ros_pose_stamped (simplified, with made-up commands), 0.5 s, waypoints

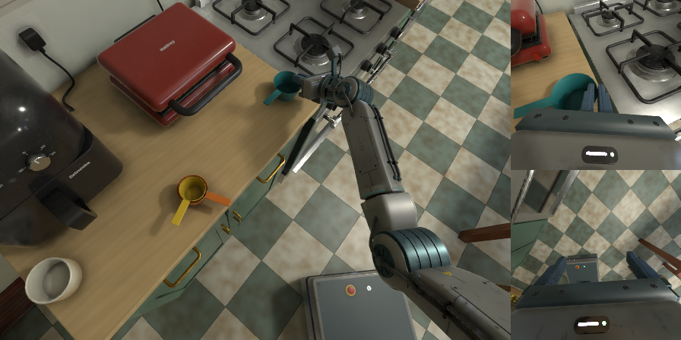R 725 -240 174, 0 0 -100, 0 -100 0, 110. L 832 355 45, 74 38 -56, 35 -92 -15, 6. Camera 325 568 636, 36 -9 -93, -9 -99 7
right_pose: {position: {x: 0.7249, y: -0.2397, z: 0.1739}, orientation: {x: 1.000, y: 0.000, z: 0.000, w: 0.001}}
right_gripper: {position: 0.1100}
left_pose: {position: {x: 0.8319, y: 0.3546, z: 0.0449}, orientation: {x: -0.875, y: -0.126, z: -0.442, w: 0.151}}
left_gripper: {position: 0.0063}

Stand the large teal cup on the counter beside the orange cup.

right_pose: {position: {x: 0.7250, y: -0.2397, z: 0.1739}, orientation: {x: 1.000, y: 0.000, z: 0.000, w: 0.001}}
left_pose: {position: {x: 0.8288, y: 0.3566, z: 0.0611}, orientation: {x: -0.875, y: -0.127, z: -0.442, w: 0.150}}
left_gripper: {position: 0.0001}
